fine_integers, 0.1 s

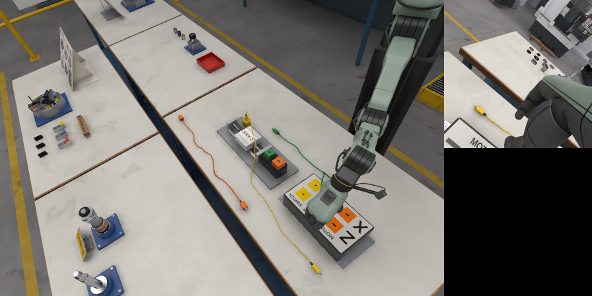R 859 82 1051, -3 -2 -100, 97 -23 -3, 19, tips 20 29 148, 20 84 150, 8 52 89, -13 48 80. Base. Camera 1284 156 1955, -41 -48 -77, -63 76 -14
85932,8227,105066,-24620,-19392,526,1946,1952,2922,14822,2007,8359,14968,829,5198,8897,-1321,4827,7984,0,0,0

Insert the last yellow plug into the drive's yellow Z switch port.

87538,7954,105732,-23818,-18792,-1468,1940,1928,2899,14823,1999,8285,14974,821,5218,8839,-1320,4887,7971,-11,0,-3
